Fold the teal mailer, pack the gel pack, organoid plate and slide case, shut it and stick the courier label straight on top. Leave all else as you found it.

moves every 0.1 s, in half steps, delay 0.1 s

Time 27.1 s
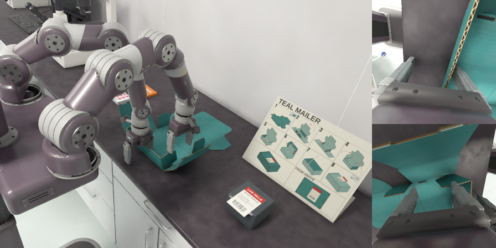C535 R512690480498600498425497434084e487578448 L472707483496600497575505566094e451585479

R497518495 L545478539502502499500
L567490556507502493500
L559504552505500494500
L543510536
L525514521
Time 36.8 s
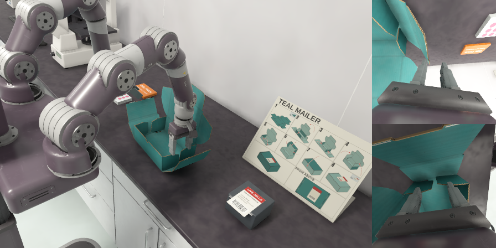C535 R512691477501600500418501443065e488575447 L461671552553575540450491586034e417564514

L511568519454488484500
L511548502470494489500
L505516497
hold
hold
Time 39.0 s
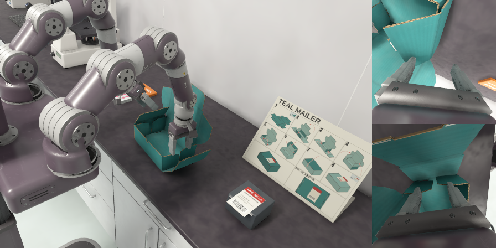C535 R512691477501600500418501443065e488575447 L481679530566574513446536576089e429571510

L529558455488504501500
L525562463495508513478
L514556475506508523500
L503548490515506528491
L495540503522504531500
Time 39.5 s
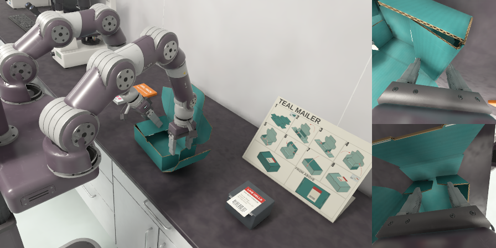C535 R512691477501600500418501443065e488575447 L486694523557581510445529579057e438581506

L493536510522502531490
L490530514524502530500
L489528513522502528497
L491524504513500518500
L494520495505500507492
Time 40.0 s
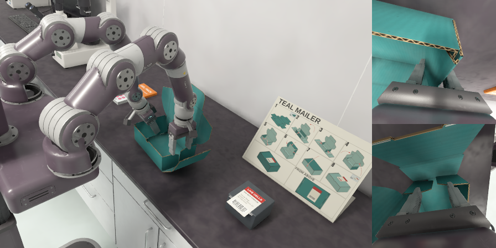C535 R512691477501600501418501443065e488575447 L484702525537590524443501582044e444586500

L498510494
L500502497501498502488
L497500502
L495500506502500499490
L494500509502500499490
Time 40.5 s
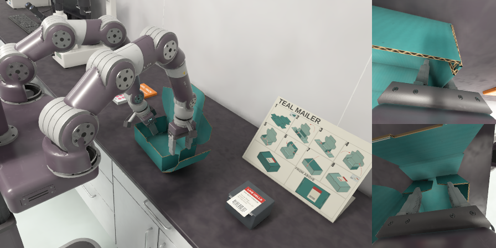C535 R512691477501600500418501443065e488575447 L483704526536590525443500582019e444587500

L496500508502500499493
L495500506
hold
L496498505501500502492
L496498505500500500492
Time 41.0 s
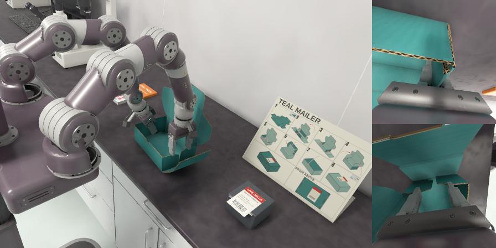C535 R512691477501600500418501443065e488575447 L483704526536590525443500582014e444587500

L498498504502500499493
L498498504502500499494
L498498504500500500494
hold
hold
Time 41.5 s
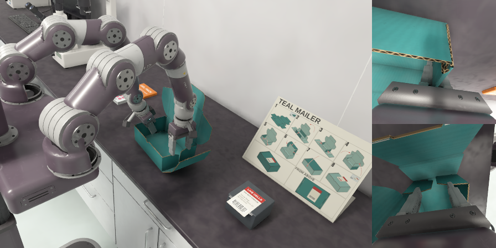C535 R512691477501600500418501443065e488575447 L483704526536590525443499582013e444587500

hold
hold
hold
hold
L500502500499500498508
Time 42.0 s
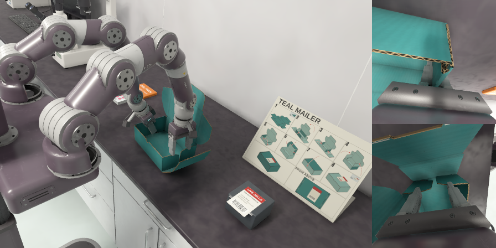C535 R512691477501600500418501443065e488575447 L483704526536590525443499582012e444587500

L502506499
L502512499
L502518499
L500522500
L500524500500500500508
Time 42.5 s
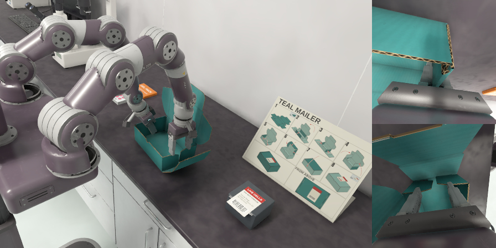C535 R512691477501600500418501443065e488575448 L483704526536590525443500582014e444588500

L500524500
L502522499
hold
hold
L502520499
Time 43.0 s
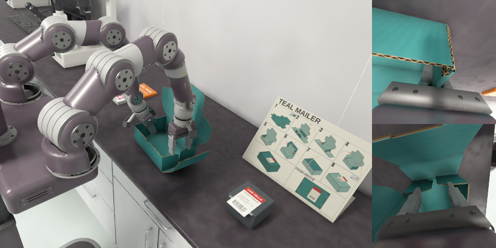C535 R512691477501600500418501443065e488575448 L483705526535590525443500582014e444588500

hold
hold
hold
hold
L501522502506500501500
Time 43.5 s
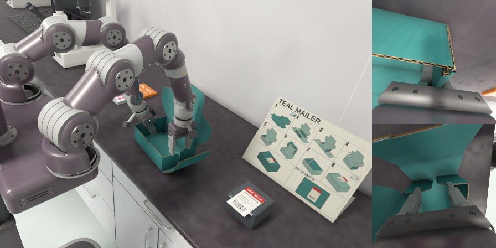C535 R512691477501600500418501443065e488575447 L483705526535590525443500582014e444588500

L498526504510500503518
L499524506511502505500
L496524505512500506500
L499522506
hold
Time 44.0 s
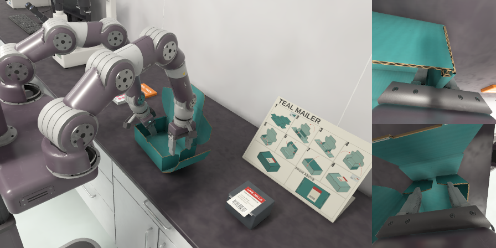C535 R512691477501600500418501443064e488575447 L482706527530591529443493582032e446589499

hold
hold
hold
R494480495511514492500 L504510499497500490500
R491448491524528485500 L508502497492500486477
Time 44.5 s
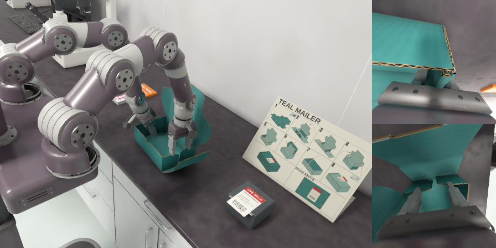C535 R512690476503600503416504446065e487573446 L482706526531591527444495582032e445588499

R494436492529538482500 L504500499494498487500
R495450489527542486500
R497464490527544490500
R500472490527544493500
R501474487528542495500
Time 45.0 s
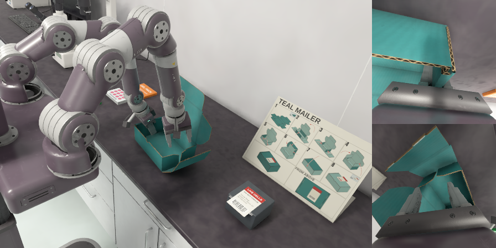C535 R511677473521595524404524486065e481559438 L483706526534591524443500582013e444588501

R502476486529542496492
R506478481530542498500
R514482475529542496494
R521486471529542496500
R528490463529542496492
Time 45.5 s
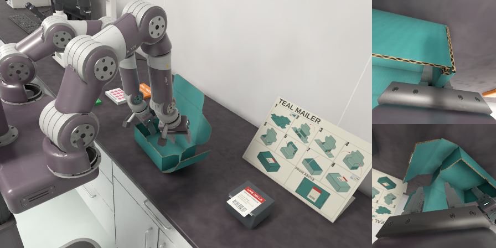C535 R514672468536585538408525531051e480556432 L483706526534591524443500582013e444588501

R530494456530542498500
R537494452529542499493
R547496445530540504500
R554500437530538508500
R560508433526534516500
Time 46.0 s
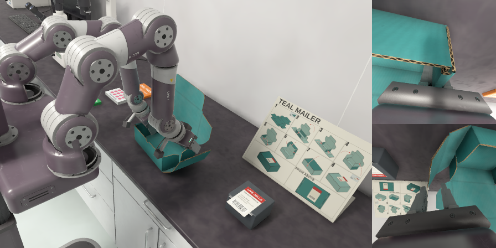C535 R526671454550575544427509568036e488559423 L483706526534591524443500582013e444588501

R560520440523528523500
R547548469520524528500
R526572501514520527500
R510552510507512517500
hold
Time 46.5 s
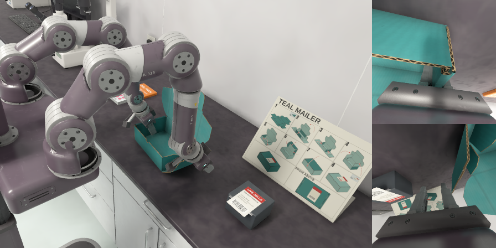C535 R536683448543578547443483581036e501569416 L483706526534591524443500582013e444588501

R496500501500502500500
hold
hold
hold
R498498501
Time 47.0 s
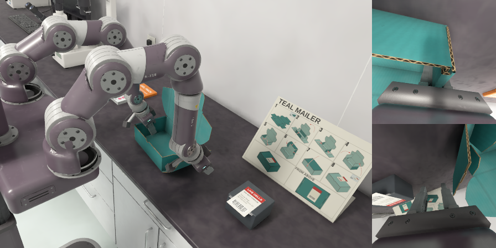C535 R536683448543578546444483581036e501569417 L483706526534591524443500582013e444588501

R497496500
R496494501
hold
hold
hold
R488500518
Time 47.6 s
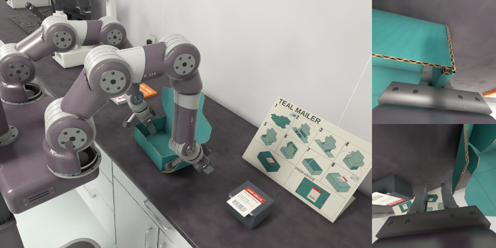C535 R536682448543578546444483581036e501569417 L483706526534591524443500582013e444588501

R476498539501500502519
R464482553505500504500
R457468557509500506534
R454472562512500506500
R454486567513498508515
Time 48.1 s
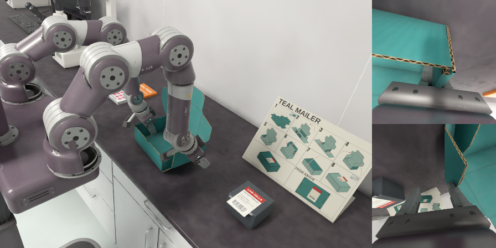C535 R528678460541577549445477581075e493565426 L483706526535591524443500582013e444588501

R454500567514498510500
R455514564517500510500
R457532557517500510500
R463546551513498511489
R468558545503494510500
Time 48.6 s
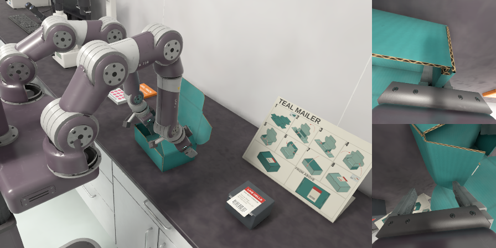C535 R517682476534573559448462577089e490573437 L483706526535591524443500582013e444588501

R476560535489492508485
R485554520477494502500
R494546509468496496490
R500538497464496491500
R506536491464496491490
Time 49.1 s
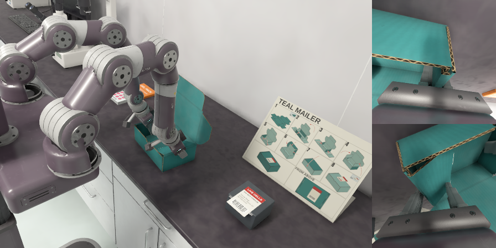C535 R513696483531583547445475580057e486581446 L483706526534591524443500582013e444588501

R510532486464498491500
R508530487467500492497
R500524490478500493500
R495518496492500496492
R494510499
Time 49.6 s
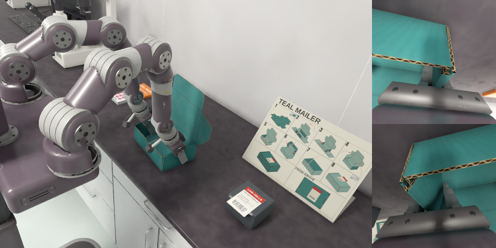C535 R514704481536590525443500582036e483585452 L483706526535591524443500582013e444588501

R496504498500500500488
R501502494
R501502494502500499490
R504502492502500499490
R504502492499500498490
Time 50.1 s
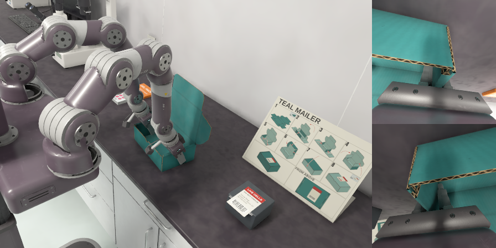C535 R514705479536590525443499582020e484585451 L482706526534591524443500582013e444588501

R503502493499500498490
R500500497500500500492 L504502499502500496500
R500500497500500500493
R500500497499500498493
hold
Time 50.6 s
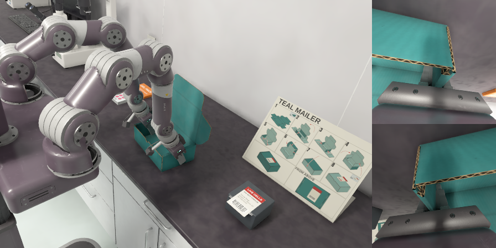C535 R515705478536590525443500582013e485585451 L483706526534591524443500582013e444588501

R500500500
hold
hold
hold
hold
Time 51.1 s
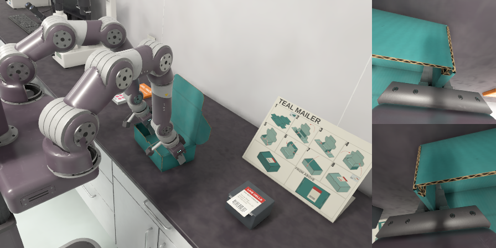C535 R515705478536590525443500582012e485586451 L483706526535591524443500582013e444588501

hold
hold
R498504501501500502508
R498508501
R498514501500500500500
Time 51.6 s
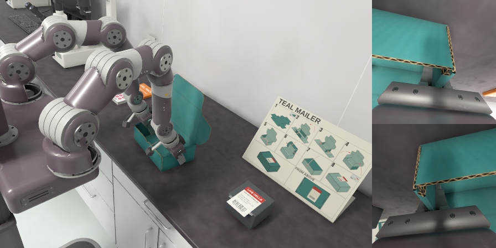C535 R515705478536590525443500582013e485586451 L483706526535591524443500582013e444588501

R498520501
R498524501500500500508
R498526501
hold
hold
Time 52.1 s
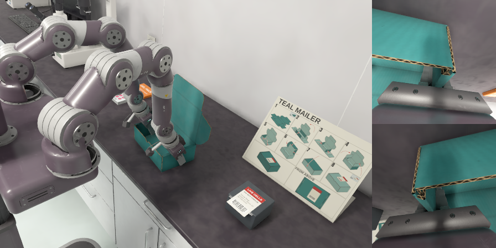C535 R515706478536590524444500583014e485587452 L483706526535591524443500582013e444588501

hold
hold
hold
hold
hold
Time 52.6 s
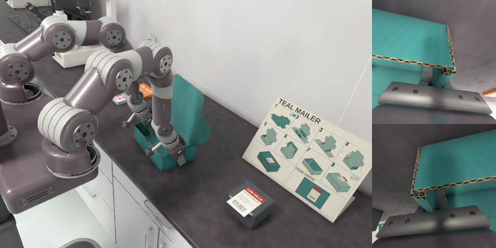C535 R515707478535590524444500583014e485587452 L483706526535591524443500582013e444588501

hold
hold
R503522500498498494500
R503524498494498492518
R505524497493498490500
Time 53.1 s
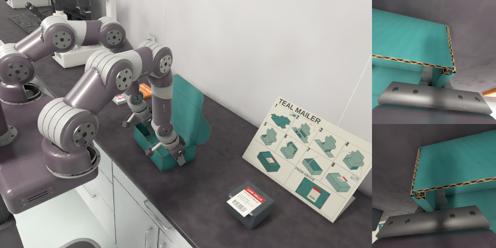C535 R515707478536590523443502582014e485587452 L483706526535591524443500582013e444588501

R507524495492500489500
hold
R504522499
hold
hold
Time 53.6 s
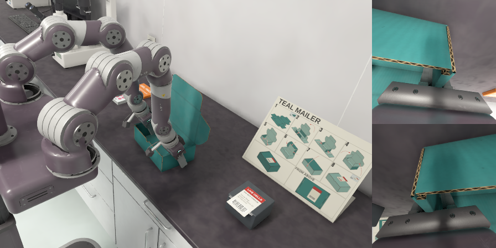C535 R515707477537591518443507582032e484587453 L483706526535591524443500582013e444588501

R501498504509502499514 L503490500502500496533
R499472508517502503513 L503470500
R497434502520500501500 L499434498501500494500
R490406493520498501500 L488404494
R486398488517494500500 L473398497500502497500
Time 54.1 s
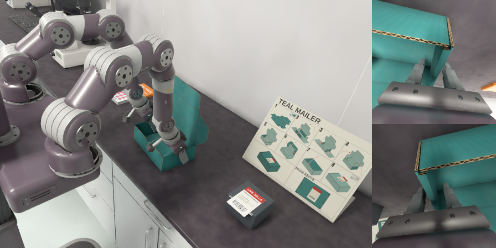C535 R514695478534589529442495582045e483576447 L482693526537590525443501582046e440577499

R490400483513490498500 L461406508501504502500
R499410474506480488500 L441436527504506509500
R504422465501468474497 L422464546505508514500
R505436459497464468500 L411484554506510518500
R508444455493464463500 L405492556506510518500
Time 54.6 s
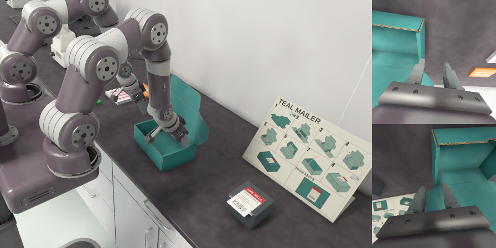C535 R513673470539582542425501567042e479558433 L465678534531592525449493586046e427562502

R508448455489466461500 L402494555504510519500
R508450455487468460500 L403496557504510519503
R509452457485468459500 L401496558501512519500
R509452457484470460497 L401498558501512519506
R509452457483472458500 L398498557498512518500
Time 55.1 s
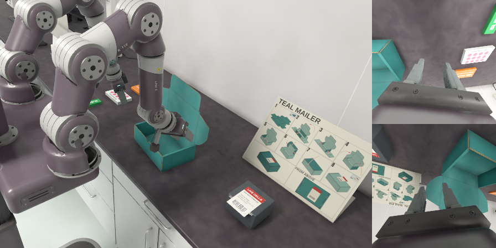C535 R516660459552571548415536539039e476551423 L440677548518595525461484590055e414559512

R508456460482476461500 L398498557497510517507
R506472474489486474500 L398498560496512515500
R502490489496496491500 L400498559495512513507
R499498498 L398502557495512513500
L397506556495512513507
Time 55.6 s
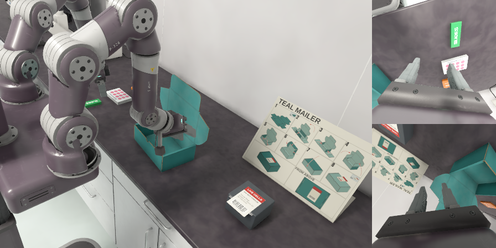C535 R517654454559564549420555525039e474548419 L415678563508598519473483595069e400560521

L401508553494512512500
L401506553493512510507
L401508551493512507500
L401508551493514507507
L403510550492514506500
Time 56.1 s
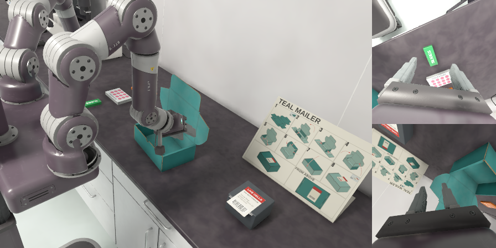C535 R517654454559564548420554526039e474548419 L389680577502599511486489598090e385567530

L402508552492512506504
L402508552491512504500
L402508552492514503500
L403510550491514501500
L409508545493512500500
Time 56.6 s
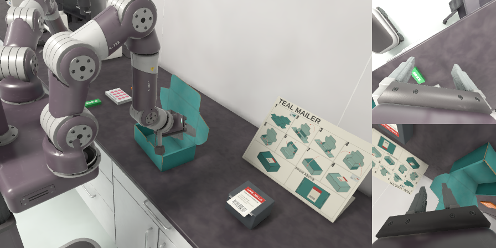C535 R517654454559564548420554526039e474548419 L363683591501600502499498600094e370581537

L442504529496508501500
L477500509
hold
hold
L499498498
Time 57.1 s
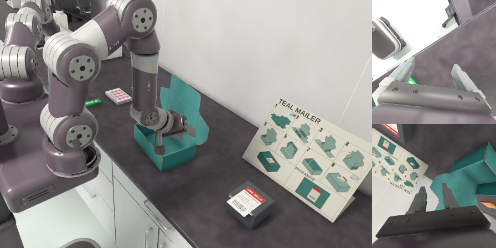C535 R517654454559564548420554526039e474548419 L356684595500600500502500600094e366587539

hold
R499498496
R501500494
R501500494
hold
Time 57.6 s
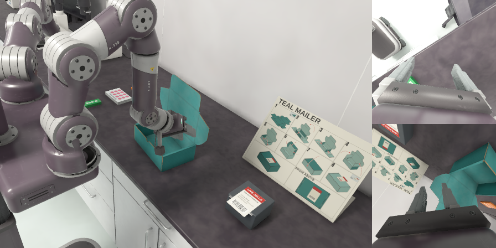C535 R517654454559564548420554526039e474548419 L356684595500600500502500600094e366587539

hold
hold
B500501498
B498505490
B496511479
B494518468
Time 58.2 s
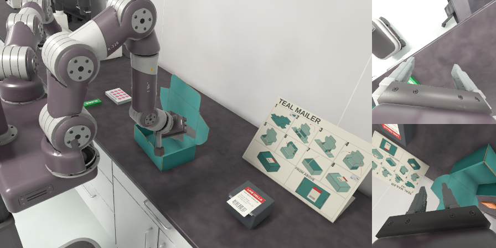C535 R516654451561564547421554528039e472548418 L359683597500600500505500600094e368587541

B492523457
B490528448
B489532440
B488536433
B488539428
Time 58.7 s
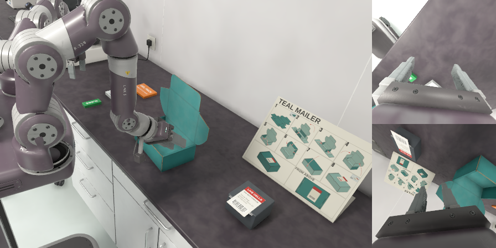C535 R506654436569564533428554543039e457548412 L382684610500600500525500597094e379587554

B487541423
B487542421
B487543421
B487543422
B487541424
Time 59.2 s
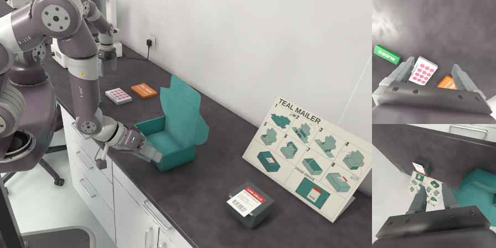C535 R487654418576564512444554562039e433548409 L419684621500600500552500585094e400587568

B487539427
B488536433
B490531441
B491527449
B492523457
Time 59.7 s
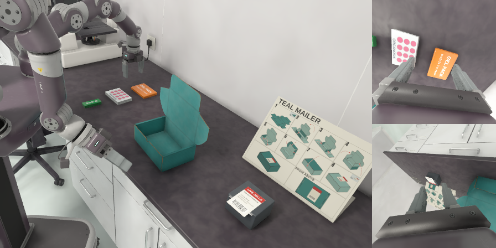C535 R469654408576564494460555574039e414548412 L451684622500600500571500570094e420587574

B494517469
B496511479
B498505490
hold
hold
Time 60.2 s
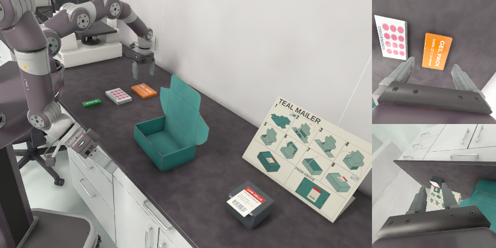C535 R463654406576564488466554576039e409548414 L460684620500600500576500565094e426587575

hold
hold
Re488502504 L500522503
L501546504
L502554503500498500500
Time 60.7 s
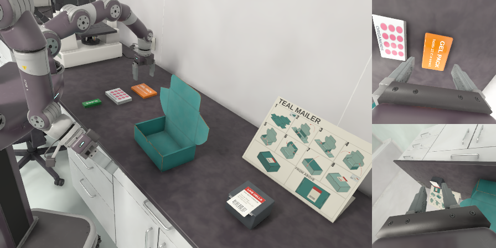C535 R463654406576564488465554576039e407549414 L460689621500600499576501565094e426592576

L503552505
L501556502
L498554501
L498540501
L497528500
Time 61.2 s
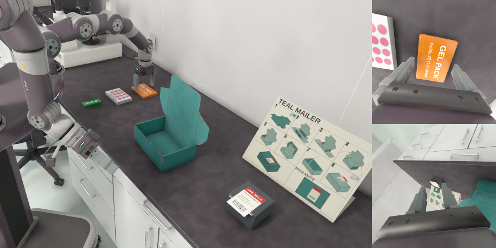C535 R463654406576564488465554576039e407549414 L461703622499600499575501566094e427606577

L499520498
L499516498
L499512498
L499504498502498499497
hold
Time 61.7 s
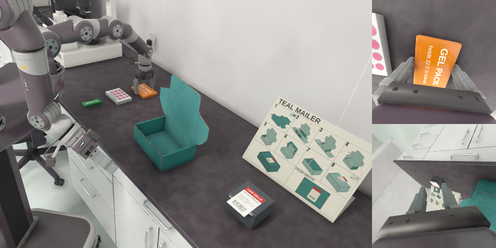C535 R463654406576564488466554576039e407549414 L461708622500600500575500567091e427610577

L499498498500500500497
L497500500
hold
hold
L498458494
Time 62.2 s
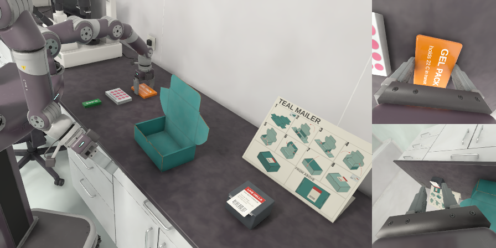C535 R463654406576564488466554576039e408549414 L461708622500600500575500567090e427610577

L497416485
L493410459
L487430423500502500500
L485452403
L483466397500504500500
